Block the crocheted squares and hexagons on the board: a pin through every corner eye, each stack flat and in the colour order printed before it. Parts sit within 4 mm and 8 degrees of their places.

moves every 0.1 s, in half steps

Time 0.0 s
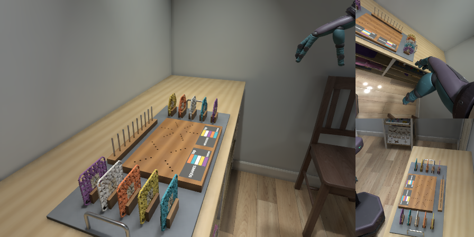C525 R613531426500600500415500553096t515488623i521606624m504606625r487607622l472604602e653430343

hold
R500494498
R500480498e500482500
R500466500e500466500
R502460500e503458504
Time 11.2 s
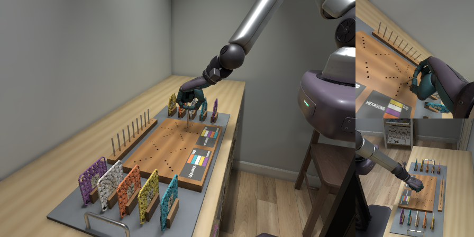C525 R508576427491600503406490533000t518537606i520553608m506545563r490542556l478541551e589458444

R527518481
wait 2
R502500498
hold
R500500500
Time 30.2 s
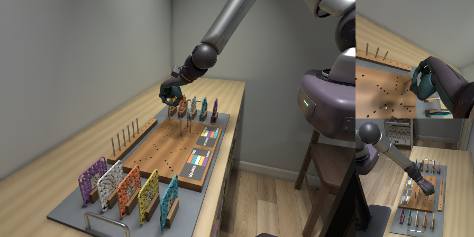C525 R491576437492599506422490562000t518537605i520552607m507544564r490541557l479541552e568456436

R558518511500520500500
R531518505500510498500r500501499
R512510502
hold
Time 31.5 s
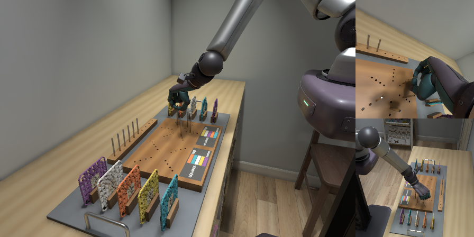C525 R499582441493600506428491569000t518537605i520552607m507545562r490543556l478541551e570460440

R500518498
R500518498
R500516500
hold
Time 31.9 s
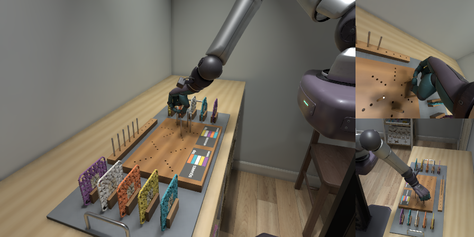C525 R498585441493600506428491569000t518537605i520552607m507545562r490543556l478541551e568463441

hold
hold
R502500498t500503499i500497499
R502498498t500501500i500499500
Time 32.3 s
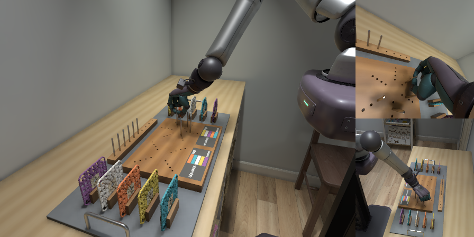C525 R498586441493600506428491569000t518537606i519553608m507545562r490543556l478541551e568464441

R502482498t500499500i500501500e510490496
R498464498t500497500i500503499
R478458489500492502500t500495500i500505499
R454464477500484502500t500494501i499508500m500499505r500500503l500499502
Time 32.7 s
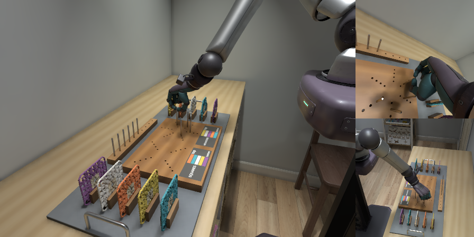C525 R497582440493600506428490569002t518534606i519556607m507545562r490543556l478541551e569460440

R423478464500474500500t500499500m500499506r500499504l501498506
R404488455500466500500t500501500m499500507r500498507
R392496448500462500500m499500506r500500504l500499502e439514475
R390498449500462500500m500500505r500500503l500500502e439520475
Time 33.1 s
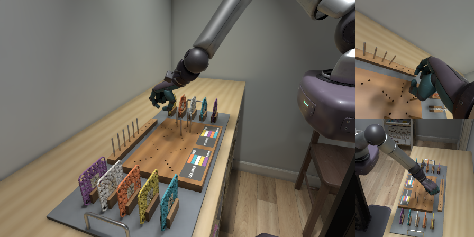C525 R484579434492600505418490556006t518532606i518562608m506544570r490541562l479539557e561460435

R395500450500462500500r500500502
R404504455500466502500m500500502r500500502
R430518467500476502500r500500502l500500502
R461534482500486502500
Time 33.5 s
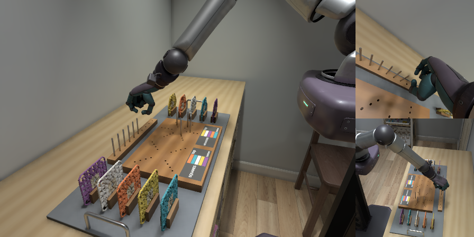C525 R464580425491600503407490535005t518532606i518562608m506544574r490541565l478539559e551464430

R487542492r500499501
R498540498r500499501
R502526500l501500500
hold
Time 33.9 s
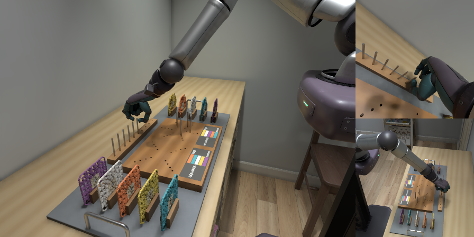C525 R462587424491600503406490533005t518532606i518562608m506544574r490540566l478539560e548471433

R502502500500500500500
hold
R502498500
Rt500504500i500495500
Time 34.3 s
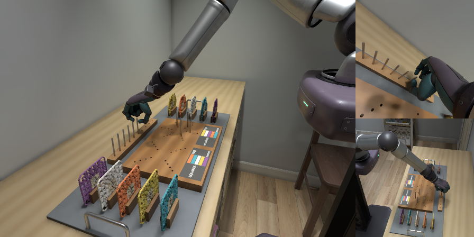C525 R462588424491600503406490533005t518532606i518562608m506544574r490540566l479539560e548471433

hold
Rt500504500i500495500
Ri501495500
Ri501495500
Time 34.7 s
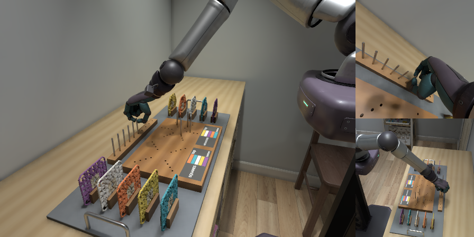C525 R462588424491600503406490533000t518537606i519556608m506544574r490540566l479539560e548471433

Rt500501500i501495499
Rt500499500i500499499
Rt500501498i500498498m500500498r500500498l500500498
R502496500t500503497i500497497m500500497r500500497
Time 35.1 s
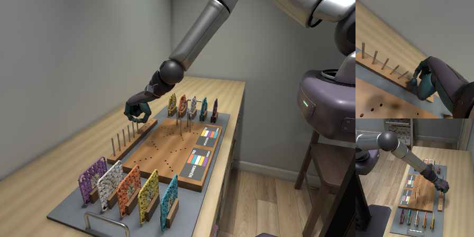C525 R462588424491600503406490533000t517536606i519554608m506544574r490540566l479539560e548471433

R502484500t501503498m500500497r500500497l501500497
R502468500t501504499i501496499m500500497r500500497
R504452499m500500497r500500497l501500498e509458482
R510444498500504500500m500500497r500500497l500500498e515450479
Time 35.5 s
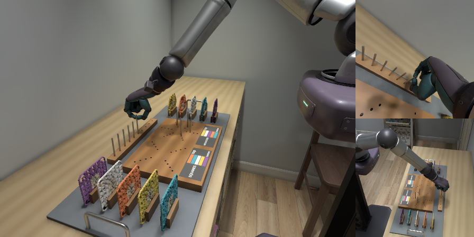C525 R462583425491600503406490533000t518537606i519553608m506544569r490540562l479539556e549467431

R538452494500514500500t500504498m500500497r500500497l500500498
R569468491500528500500t500505498i500496498m500500497r500500497l500500498
R598482490500538500500
R608490489500542500500m500500497r500501498l500501498
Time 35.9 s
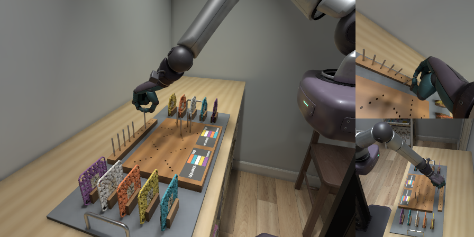C525 R472577423491600504412490546000t517537606i519553608m506544566r491540558l479539553e554459430

R608494491500542500500e529478503
R602500490500540500500e521486505
R578510492500532500500m500501499r499501499l500501499e509500507
R554520493500522498500e497512507
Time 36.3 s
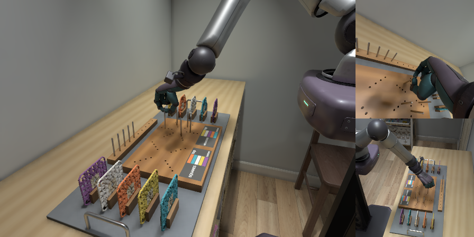C525 R488576422492599506424490564000t517537606i519553608m506544564r491541557l479540552e559456431

R528518496500512498500
Rr500502499l500501499
hold
hold
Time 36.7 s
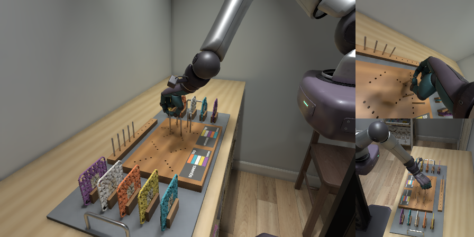C525 R492579421493600506429490569000t517537606i519553608m506545563r490543556l478542551e558458431

hold
R501502504
R499506508
R499512508
R501514506
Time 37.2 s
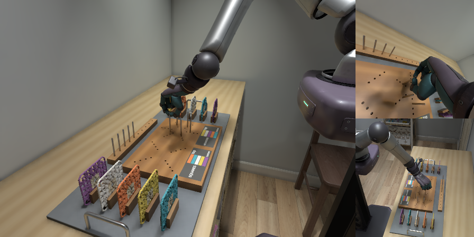C525 R492580422493600506429491569000t517537606i519553608m506545563r490543556l478542551e558459432

R502514502
R502514500
R502516500
R500516502
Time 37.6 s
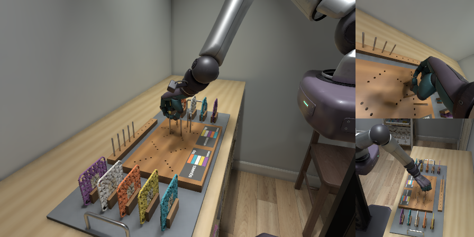C525 R492583422493600506429490569000t517537606i519553608m506545563r490543556l478542551e557461433

R500516502
R502514502
R502510500
R502504500
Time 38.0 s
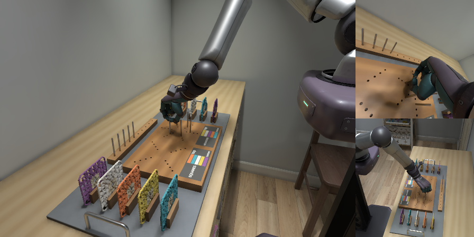C525 R492586423493600506429491569000t517537606i519553608m506545563r490543556l478542551e555464434

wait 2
R502500500t501503498i501497498
R502498500t500501500i500499500
R502484500t500499500i500501500
R498466498t500497500i500503500
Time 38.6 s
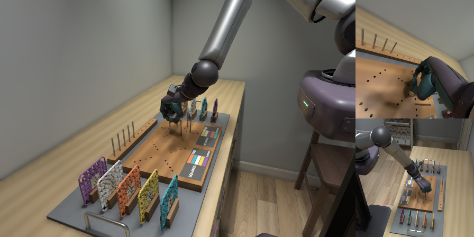C525 R492585423493600506429490569000t517536606i519554608m506545563r490543556l478542551e556463434

R481458495500492500500t500495501i499505500e512468486
R460464490500484500500t500494500i499508499m500499505r500498504l500498503
R431478489500472500500t500498500i499506500m500498507r500499504l500499503
R411490486500466500500i500503500m500499507r500498507l501498505
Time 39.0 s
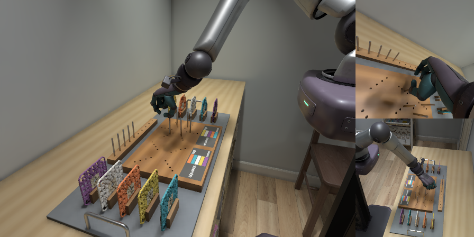C525 R483579421492600506421490561006t517532606i518562608m506543569r490542559l478541553e556459431

R400496484500460500500m500500506r500500504l501499503
R398498482500460502500r500500503e466522487
R404500481500462502500r500500502l500500502e464526490
R414508483500466502500m500500501r500499503e462530490
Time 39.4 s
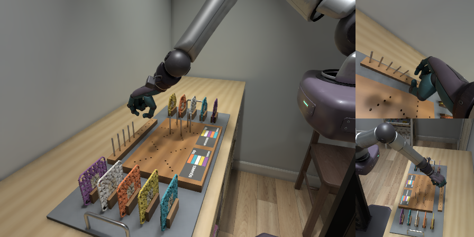C525 R465579418491600504409490540006t517532606i518562608m506543573r490541564l478540557e550462428

R440520489500476500500r500500502l500500502e467534495
R469534495r500500501l500500502e477542508
R492540499r500500501e486544516
R500538500e491540518
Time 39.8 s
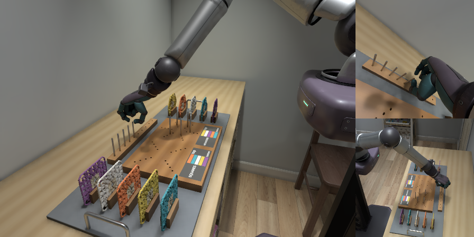C525 R459585417491600503406491533005t517532606i518562608m506543574r490541566l478540559e545468428

R502524500e494528511
R502510500e497514507
Re500504502
hold
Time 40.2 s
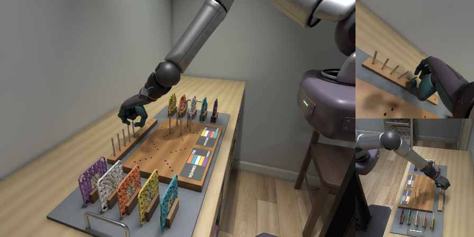C525 R459588417491600503406491533005t517532606i518562608m506543574r490540566l478540559e545471430

hold
Rt500505500i500495500
hold
Ri500495500
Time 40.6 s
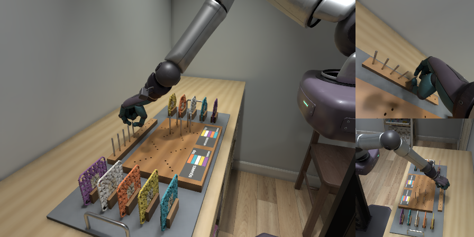C525 R459588417491600503406491533000t517536606i518558608m506543574r490540566l478540559e545472430

Ri501495500
Ri501495500
Rt500496500i501495499
Rt500499499i500499498r500500499
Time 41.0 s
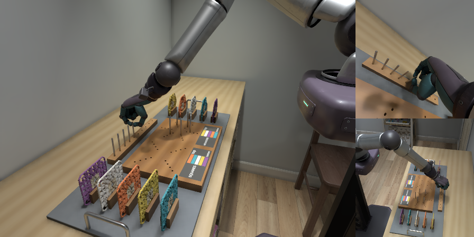C525 R459588417491600503406491533000t517535606i519553608m506543574r490540566l478540559e545471430

Rt501503498i500498498m500500497r500500497l501500498
R502492500t501505498
R502476500t501505498i501497499m500500497r500500497l501501497
R502460500m500500497r500500497
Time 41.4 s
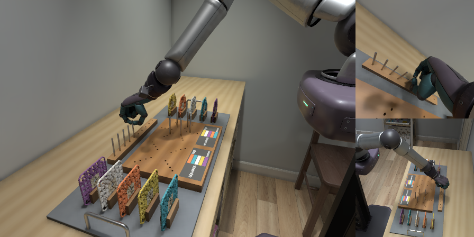C525 R459586417491600503406491533000t518537605i519553607m507543571r490540563l479540557e545470429

R502448500m500500497r500500497l500500498
R522450509i500496499m500500497r500500497l500500498
R554460524m500500497r500500497l500500498
R586474543t500504499i500496498m500500497l500501498
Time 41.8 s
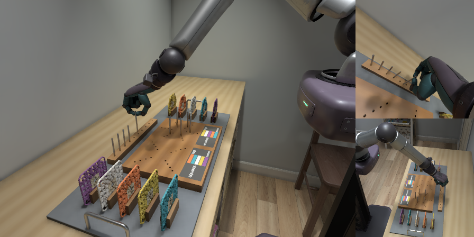C525 R464578420491600503406490533000t518537605i519553608m507543566r490540559l479540554e549462427

R606484552m500500497r500501497l500501498
R612492553e599488561
R611494551m500501498l500501498e602494557
R594502544r499501499e589504549
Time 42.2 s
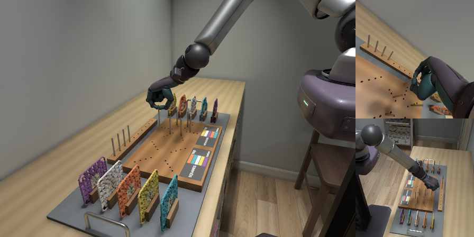C525 R481576428491600503406490533000t517537606i519553608m507544564r490541557l478542552e566459437

R568514532e563516539
R539520516e533520527
R517514507e512514514
R506506501e501506504
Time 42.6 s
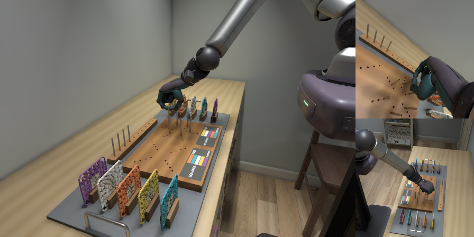C525 R490579432491600503406490533000t517537606i519553608m507544563r490542556l478542551e575461442

hold
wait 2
R498502502
R495506505
R495510505
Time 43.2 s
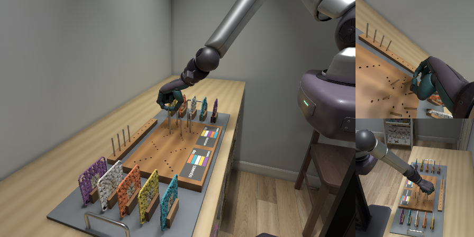C525 R490579433491600503406491533000t517537606i519553608m507544563r490542556l478542551e574462443

R496510503
R500512500
R502514500
R502516500
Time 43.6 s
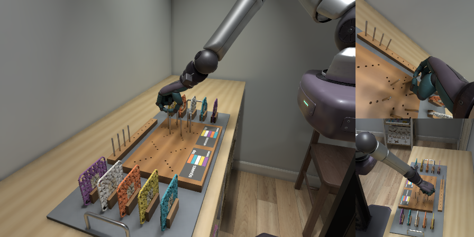C525 R490581433491600503406491533000t517537606i519553608m507544563r490542556l478542551e574464444

R502516500
R502516500
R502514500
R502510500
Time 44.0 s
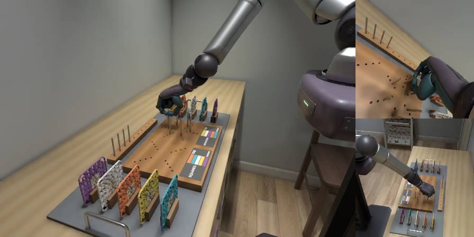C525 R490585433491600503406491533000t517537606i519553608m507544563r490542556l478542551e573467445

hold
hold
hold
Ri501497499m500501500r500501500
Rt500501500i500499500m500501500
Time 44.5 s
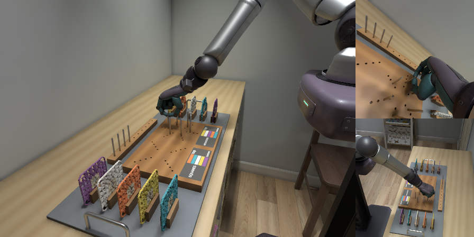C525 R490586433491600503406491533000t517537606i519553608m507545563r490542556l478542551e573468446

R500482500t500499500i500501500m500499500r500499500
R497466496t500497500i499503500m500499500r500499500
R477460481t500495500i499505499
R454466463t500494501i499508499m500499505r500500503l500498503
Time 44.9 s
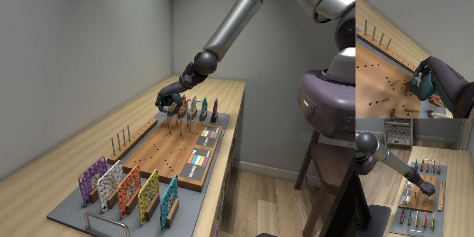C525 R488581433491600503406490533001t517534606i519556608m507544563r490542556l478542551e572464443

R428480445t500498500i499506500m500500506r500499503l500499503
R413490435m500501507r500499507l501498506e415498453
R403496428m500500506l500500503e411508448
R403498428m500500505r500500504l500500503e410512444
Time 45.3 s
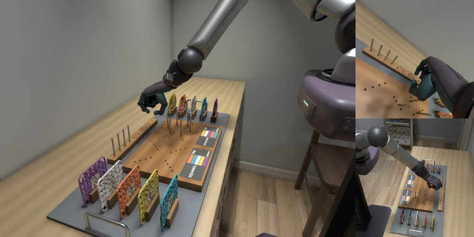C525 R474579422491600503406491533006t517532606i518562608m507544571r490540563l478540556e558462435

R408502432m500500502r500500502l500500502e415512439
R417506436m500500501r500500502
R442520455
R468534475r500500501l501500501
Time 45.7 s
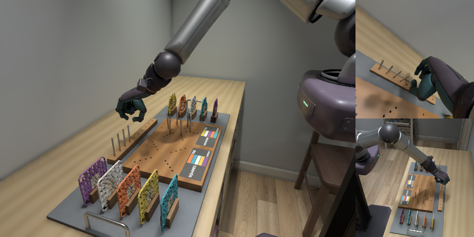C525 R458581411491600503406491533006t517532606i518562608m507543574r490540565l478540558e544465425

R491542493
R500540498l501499501
R502526500
hold
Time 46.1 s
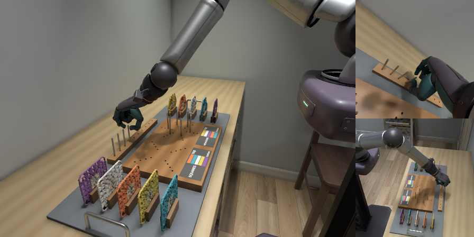C525 R457588410491600503406491533006t517532606i518562608m507543574r490540566l479539559e541471426

hold
hold
Rt501505500i501495500
hold
Rt500504500i501495500
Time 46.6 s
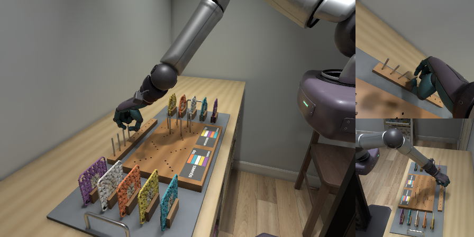C525 R457588410491600503406491533000t518536606i519558608m507543574r490540566l479539560e541472426

Ri500495500
Ri500495500
Rt500501500i501495499
Rt500499499i500499498
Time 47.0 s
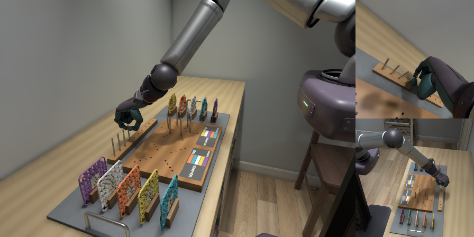C525 R457588410491600503406491533000t517537606i519554609m507543574r490540566l479539560e541472426

Rt501502498i501497498m500500498r500500497l500500498
R502496502t501503498i501497498m500500497
R502484502t501504498i501496498m500500497r500500497l501500497
R502468502t500504498m500500497r500500497
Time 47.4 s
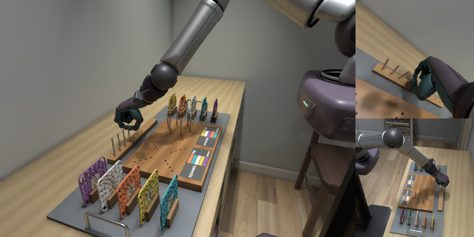C525 R457587410491600503406491533000t518537605i520553607m507544571r490540563l479539557e541471426

R502454500m500500497r500500497l501501497
R508448497m500500497r500500497e518458489
R536454486m500500497r500500497l500500498e531460503
R569466475m500500497r500501497l500500498e541462514
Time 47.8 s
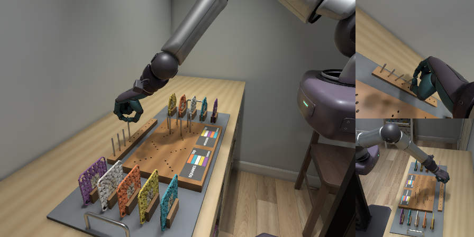C525 R457580410491600503406490533000t518537605i520553607m507544567r490540560l479540554e544464424

R598480464
R611490458m500500497r500501498l500501498
R618494455
R618496455e540488524
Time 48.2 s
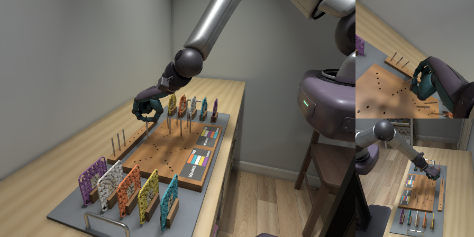C525 R476576402491600503406490533000t518537605i520553607m507544563r490541557l479541552e552458427

R615496457t501504499m500501499r499501499l500501499
R607500461
R582510469
R553520479r500502499
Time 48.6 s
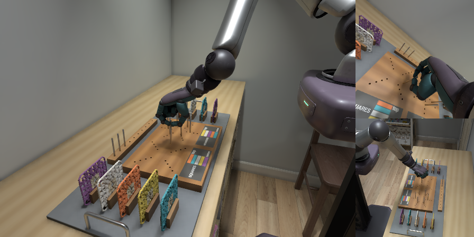C525 R495577395491600503406490533000t518537606i520553607m507545562r490542556l478542551e557457430

R527518490
hold
hold
hold
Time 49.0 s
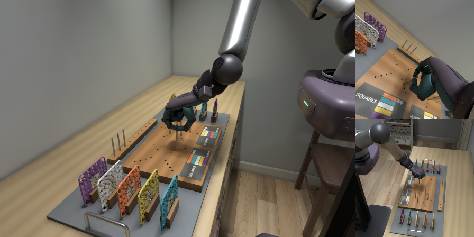C525 R498579394491600503406490533000t518537606i520553607m507545562r490543555l478542551e556460432

hold
R499504506
R498508511
R500512510
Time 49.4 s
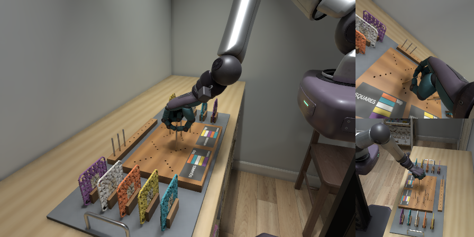C525 R498580395491600503406491533000t518537606i520553607m507545562r490543555l478542551e556460432

R501512506
R500514502e498522514
R500514500e496522515
R500516500e494524511
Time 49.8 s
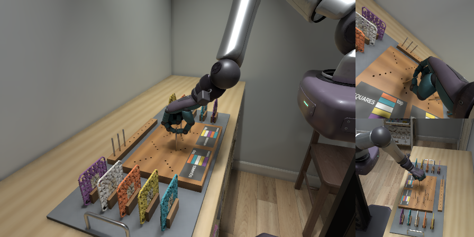C525 R498583395491600503406491533000t518537606i520553607m507545562r490543555l478542551e556464434

R502516498e491520508
R502518498e489520506
R502516498e491518506
R500510498e492512503
